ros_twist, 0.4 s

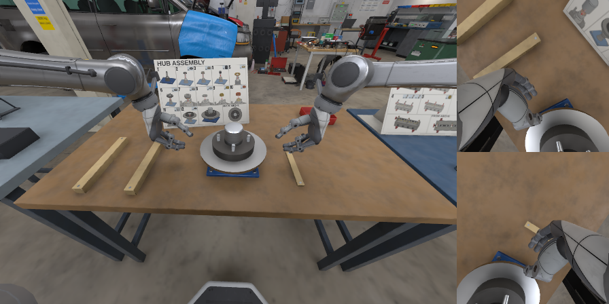R 548 -169 99, 6 79 -61, -5 -61 -79, 41, tips 14 23 134, 26 81 136, 7 80 135, -11 45 68. L 548 164 99, 6 -79 -61, 4 -61 79, 41, tips 14 -23 133, 25 -81 135, 7 -80 135, -11 -43 69. Base. Camera 139 3 414, 74 2 -67, 3 -100 0

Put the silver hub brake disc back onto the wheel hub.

right_twist: {linear: {x: 0.004, y: -0.138, z: 0.134}, angular: {x: 0.00, y: 0.00, z: 0.00}}
right_gripper: {position: 0.054}
right_thumb: {thumb_x: -0.001, thumb_y: -0.009, thumb_z: 0.000}
right_index: {index_x: 0.000, index_y: 0.004, index_z: 0.000}
right_middle: {middle_x: 0.000, middle_y: 0.006, middle_z: 0.000}
right_ring: {ring_x: 0.000, ring_y: -0.003, ring_z: 0.004}
left_twist: {linear: {x: 0.001, y: 0.141, z: 0.134}, angular: {x: 0.00, y: 0.00, z: 0.00}}
left_gripper: {position: 0.055}
left_thumb: {thumb_x: -0.003, thumb_y: 0.009, thumb_z: 0.001}
left_index: {index_x: 0.000, index_y: -0.002, index_z: 0.000}
left_middle: {middle_x: 0.000, middle_y: -0.005, middle_z: 0.000}
left_ring: {ring_x: 0.000, ring_y: 0.000, ring_z: 0.002}
cmd_vel: {linear: {x: 0.000, y: 0.000}, angular: {z: 0.000}}
